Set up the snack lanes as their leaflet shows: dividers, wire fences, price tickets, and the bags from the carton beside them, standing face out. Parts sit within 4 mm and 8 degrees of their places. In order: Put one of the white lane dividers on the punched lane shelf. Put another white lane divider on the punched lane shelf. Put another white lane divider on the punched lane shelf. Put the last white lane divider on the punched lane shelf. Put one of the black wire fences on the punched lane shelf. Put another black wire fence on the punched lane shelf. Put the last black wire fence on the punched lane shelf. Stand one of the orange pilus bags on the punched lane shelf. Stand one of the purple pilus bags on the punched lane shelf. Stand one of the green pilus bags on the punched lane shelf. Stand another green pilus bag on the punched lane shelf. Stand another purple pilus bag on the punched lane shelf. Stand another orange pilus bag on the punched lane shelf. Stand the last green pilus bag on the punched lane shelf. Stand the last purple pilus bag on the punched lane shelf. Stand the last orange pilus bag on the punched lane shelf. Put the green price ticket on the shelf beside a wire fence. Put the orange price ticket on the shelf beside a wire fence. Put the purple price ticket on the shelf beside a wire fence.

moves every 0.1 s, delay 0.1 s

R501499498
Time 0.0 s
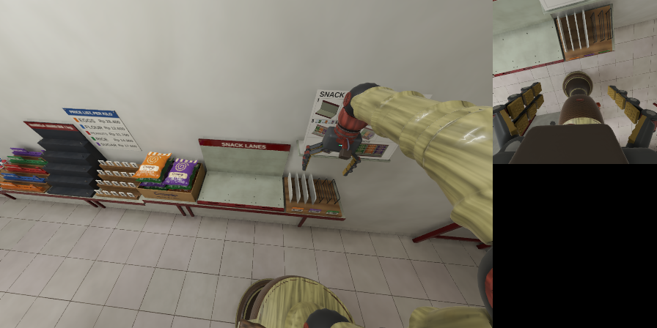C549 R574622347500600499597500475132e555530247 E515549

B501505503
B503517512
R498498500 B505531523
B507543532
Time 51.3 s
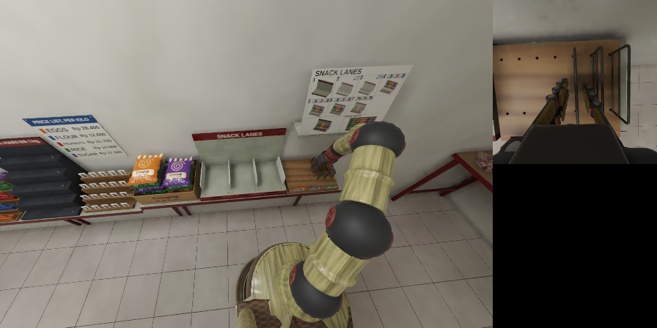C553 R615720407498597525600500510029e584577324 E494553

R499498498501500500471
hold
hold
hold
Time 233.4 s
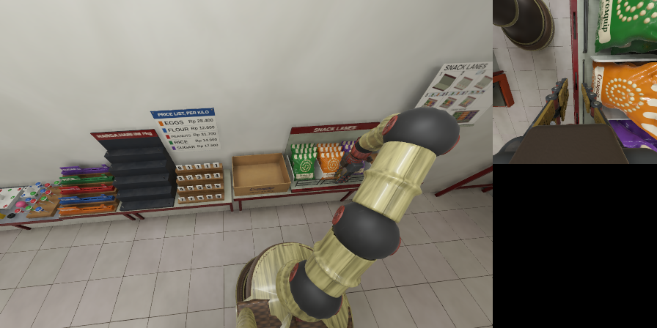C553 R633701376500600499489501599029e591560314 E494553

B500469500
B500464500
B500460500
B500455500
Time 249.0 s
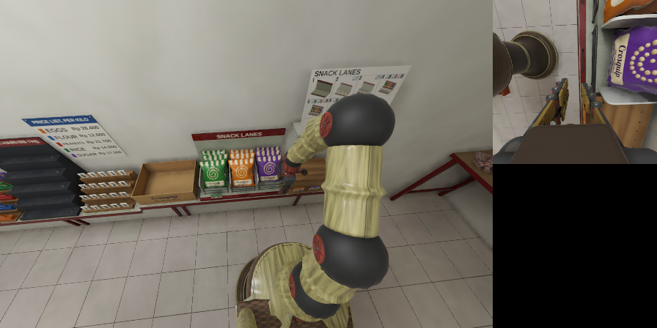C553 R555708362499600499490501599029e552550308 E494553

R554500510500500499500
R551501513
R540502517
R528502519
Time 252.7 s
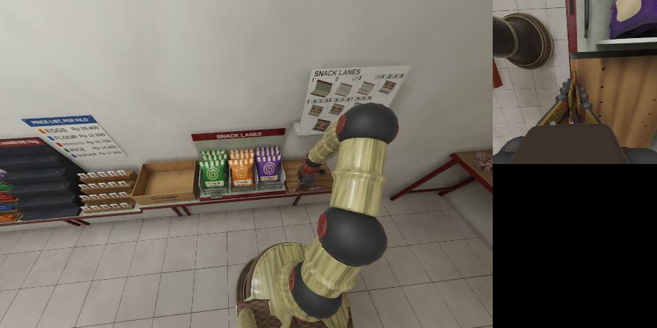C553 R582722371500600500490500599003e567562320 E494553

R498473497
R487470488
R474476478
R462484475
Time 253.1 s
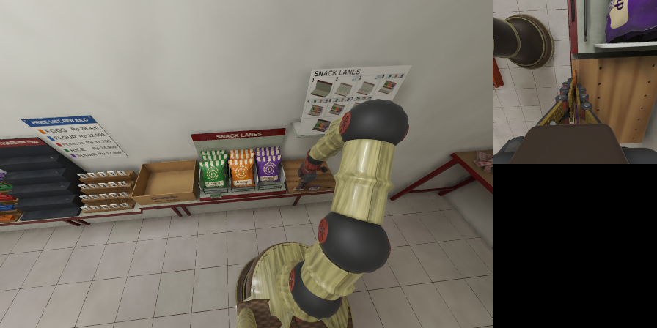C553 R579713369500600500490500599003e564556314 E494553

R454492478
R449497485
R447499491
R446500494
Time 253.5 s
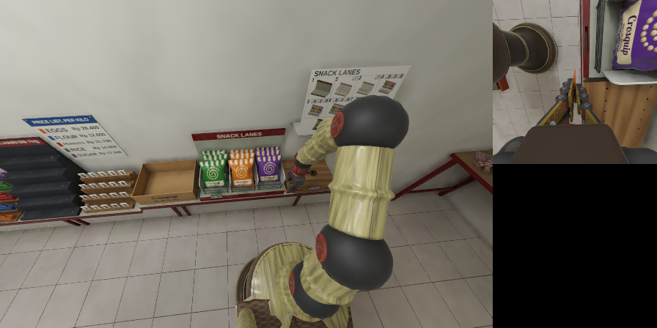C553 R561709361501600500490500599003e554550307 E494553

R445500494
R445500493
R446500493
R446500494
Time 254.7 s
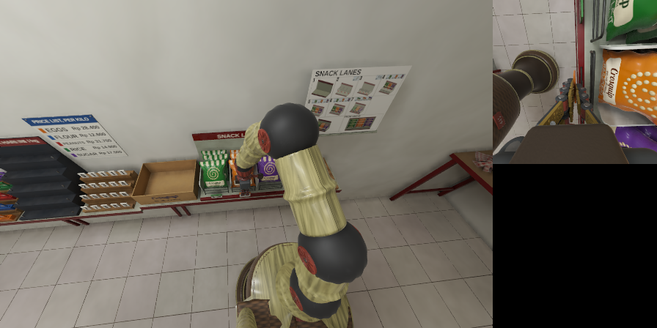C553 R499713360501600499490501599003e522555309 E494553

hold
hold
R501498499
hold
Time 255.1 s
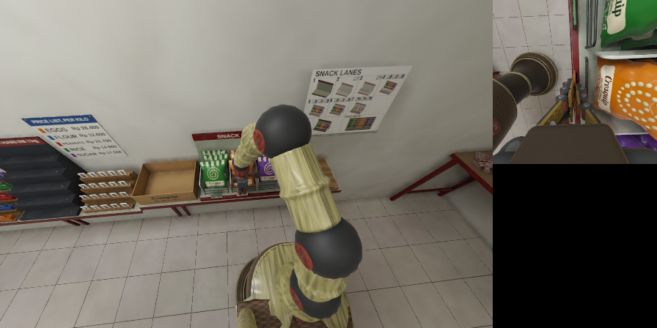C553 R497715362500600500490500599003e521557311 E494553

hold
R501499500
R502499500
hold
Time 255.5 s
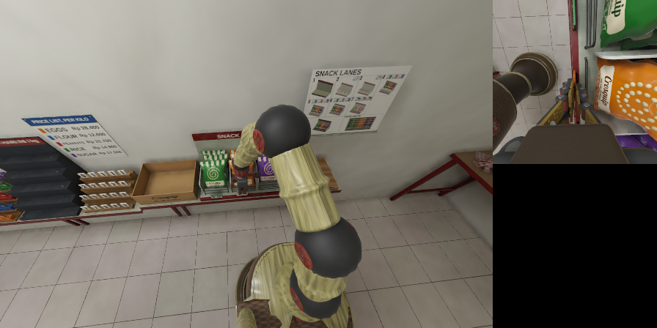C553 R496715362500600500490500599003e520557311 E494553

hold
hold
R502499500
R503500501
R505500501
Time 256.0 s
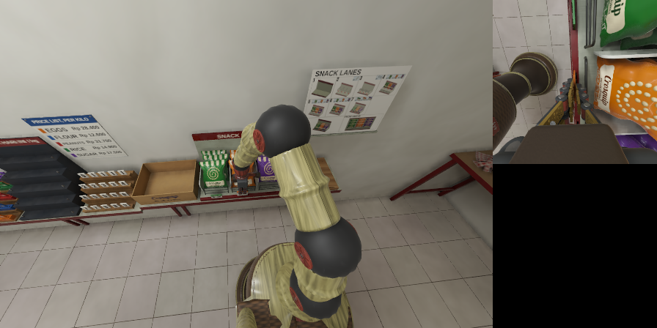C553 R497715362500600500490500599003e520557311 E494553

R505500501
R505501501
R504502501
R503502500
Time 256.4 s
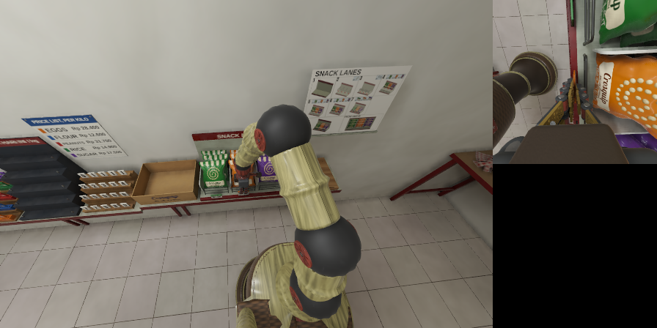C553 R498716363500600500490500599003e521558312 E494553

R502503499
R501503499
R501503499
R501503499
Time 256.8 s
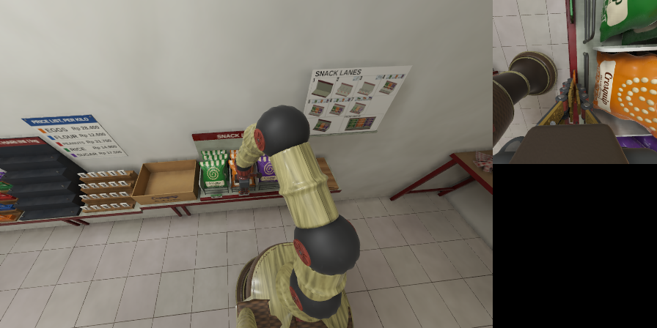C553 R499718363500600500490500599003e521559314 E494553

R501504499
R501504499
R501503500
R501502500
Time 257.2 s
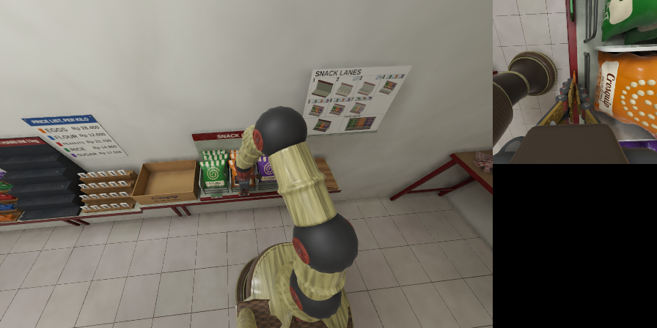C553 R499720363500600500490501599003e520560315 E494553

R501503499
hold
hold
R501501499499500501510
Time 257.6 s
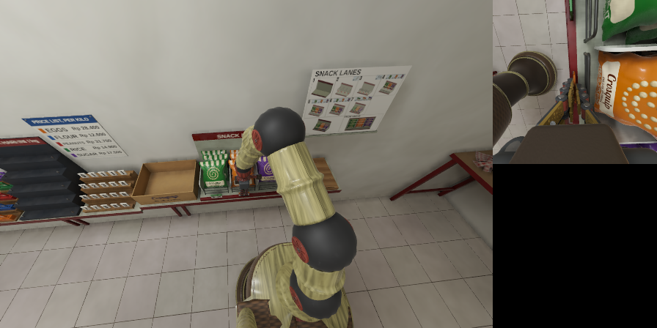C553 R499721364500600500490500599003e520561316 E494553

R501501499499500501507
hold
hold
hold
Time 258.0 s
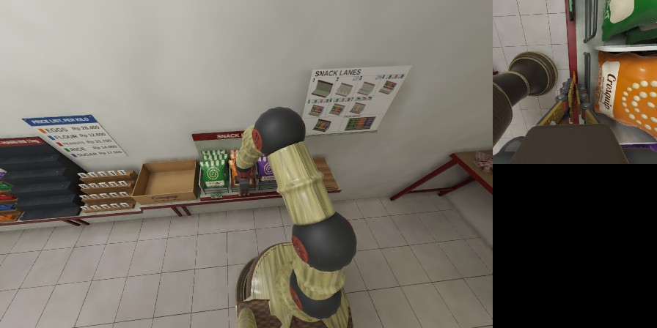C553 R499721364500600499490501599003e520561316 E494553

R501499499
hold
hold
hold
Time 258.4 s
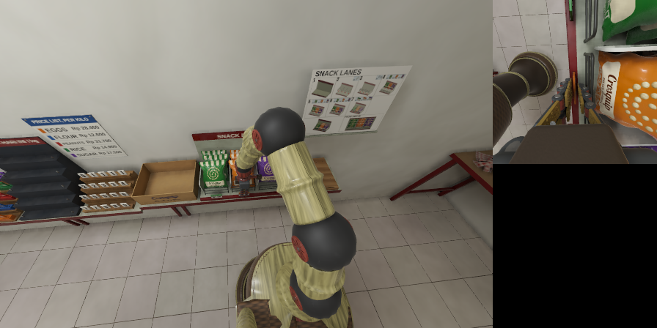C553 R499722363500600499490501599013e520562316 E494553

hold
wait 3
R501498498
hold
hold
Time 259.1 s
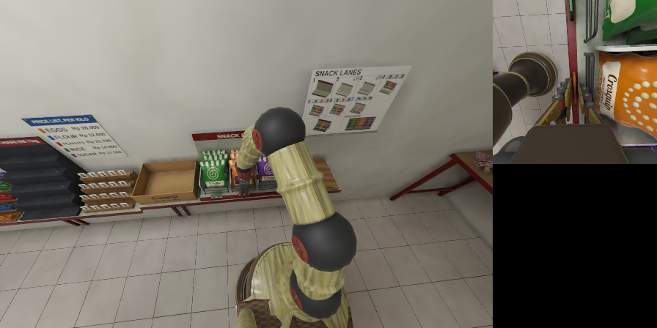C553 R499722363500600499490501599013e520561316 E494553

R501498499
hold
R501491499
R502480497
R508472492501500500513
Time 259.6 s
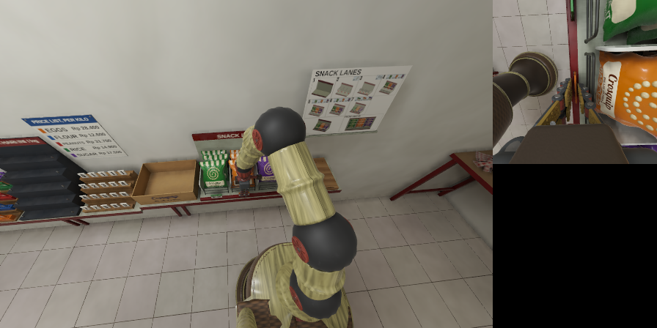C553 R499721363500600499490501599013e521561315 E494553

R520471482
R533477481500500500516
R544486490
R551495499
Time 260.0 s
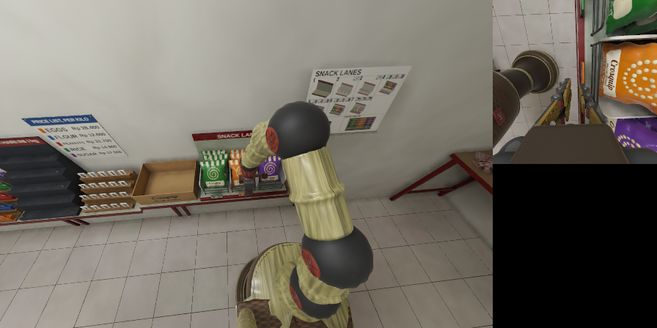C553 R507710358499600500490500599019e528551306 E494553

R553499505499500499500
R553499506
R553499505
R553499504
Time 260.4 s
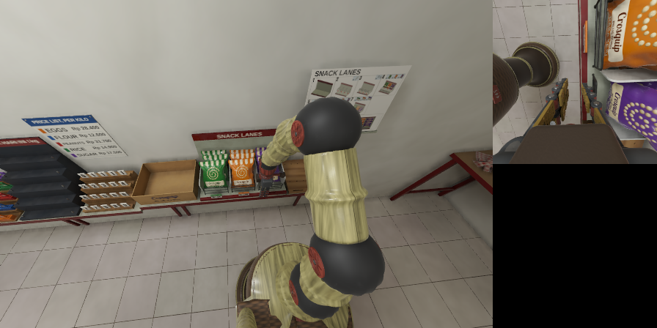C553 R528709359499600499489501599029e538550306 E494553

R554499505
R554499506
R554499506
R553499505
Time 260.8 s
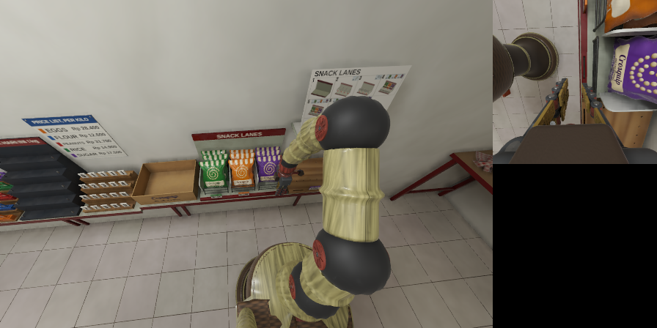C553 R550709362499600499489501599029e550550307 E494553

R553499505
R553499506
R553499506
R553499506
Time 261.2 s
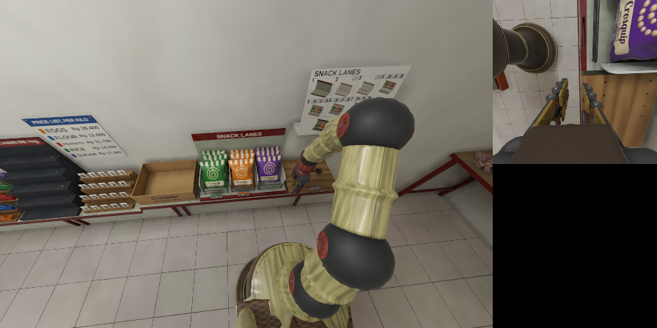C553 R573709364499600499489501599029e561552308 E494553

R553499505
R552500507
R551501512
R543502516
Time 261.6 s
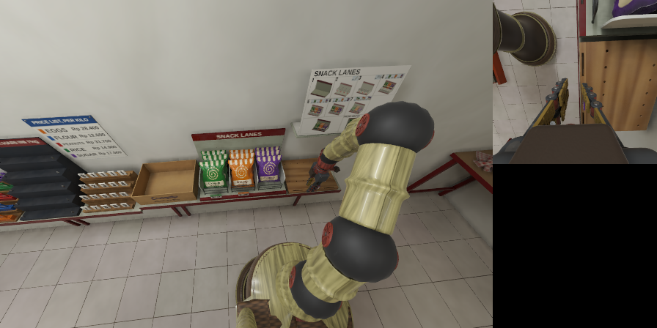C553 R595709367499600499489501599029e572555310 E494553

R532503518
R518503514
R506500507
R500498501
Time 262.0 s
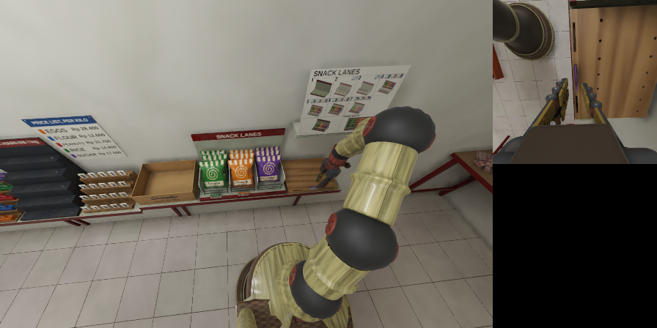C553 R609710374499600499489501599029e579560314 E494553

hold
hold
hold
hold
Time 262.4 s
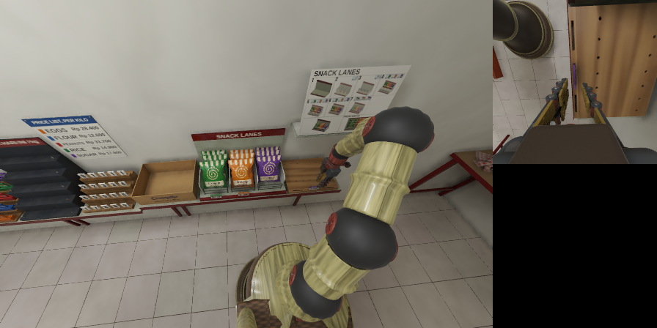C553 R610710375500600499489501599029e580560315 E494553

hold
R498498499
hold
hold
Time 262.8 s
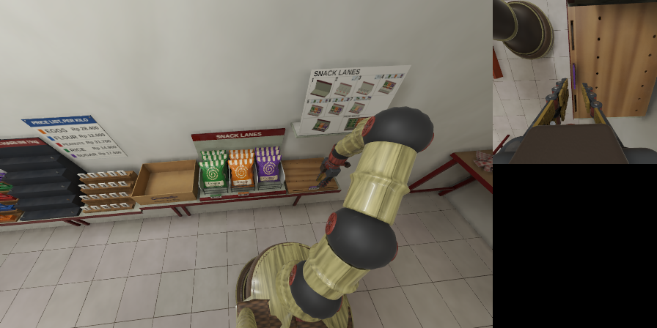C553 R609710375500600499489501599029e580561315 E494553

hold
R496511498
R492522497501500499500
R490526497
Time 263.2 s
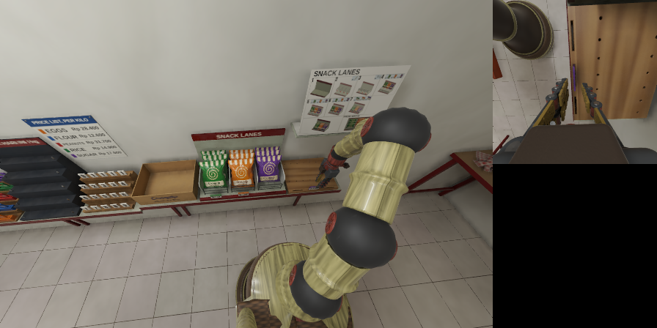C553 R609714375500600499490501599029e580561316 E494553

R492520498
R495511498
hold
hold
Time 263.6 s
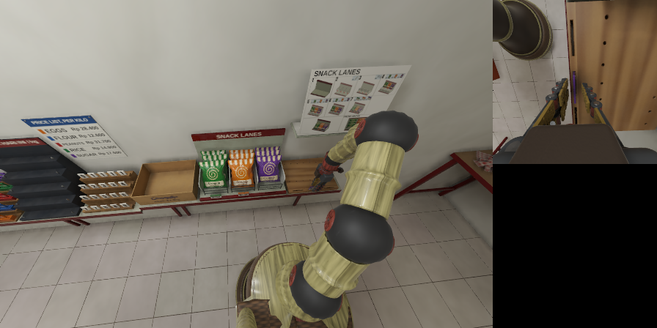C553 R606722374500600500489500599029e580566319 E494553

R500498498500500500471
hold
hold
hold
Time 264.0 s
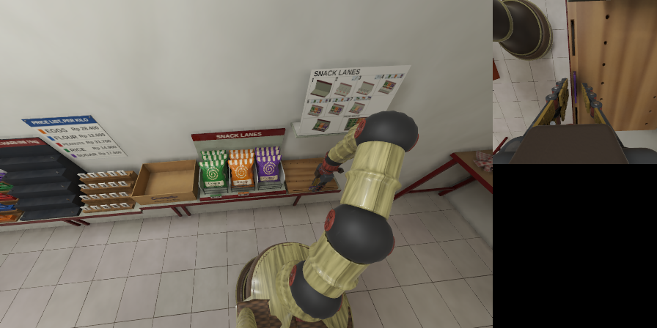C553 R606722374500600500489500599029e580566320 E494553

hold
hold
R499498499
hold
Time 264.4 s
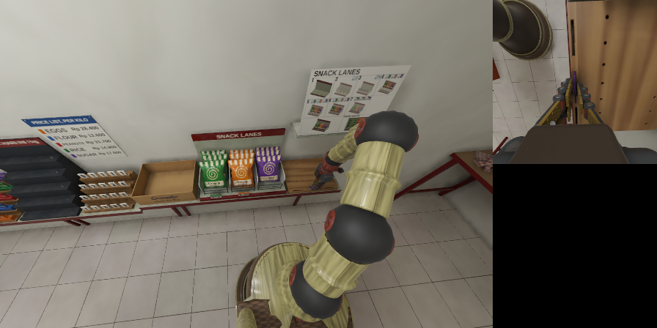C553 R606722374500600500489500599006e580566320 E494553

hold
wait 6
R499497498
hold
R499498499
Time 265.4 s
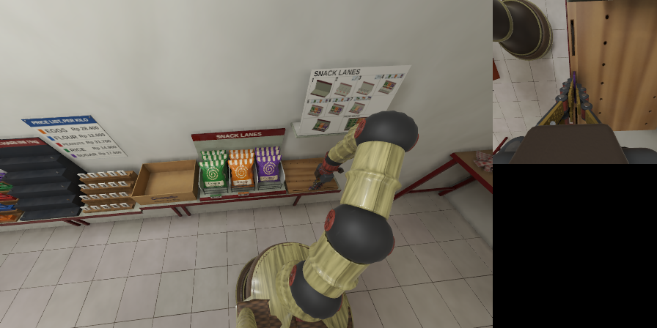C553 R606722374500600500489500599003e580566319 E494553

hold
R499497499
R499486499
R497475497
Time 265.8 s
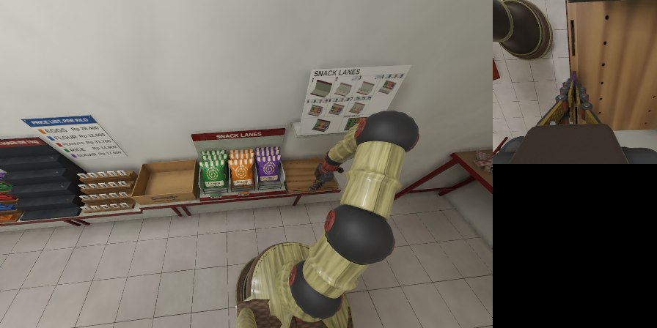C553 R606721374500600500489500599003e580566319 E494553

R488471489
R477475481
R466483477
R457491477
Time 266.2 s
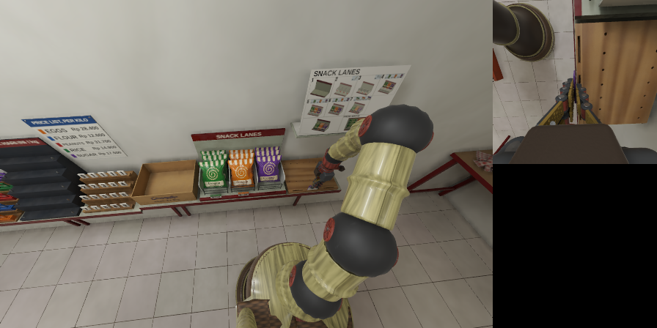C553 R599710369501600500489500599003e575558312 E494553

R452497483
R449499490
R448499494
R447499495
